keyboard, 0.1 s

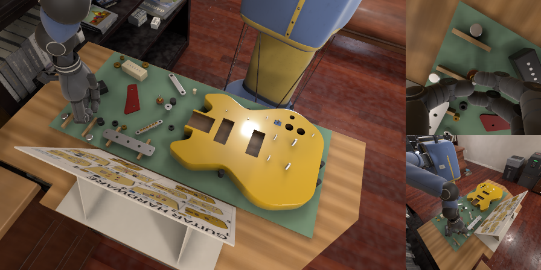R -281 668 479, 0 100 0, -2 0 100, 0, tips 0 -10 159, 15 11 161, -15 3 157. Base. Camera 716, 6 85 52, 100 -8 0

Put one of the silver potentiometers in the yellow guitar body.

> r1
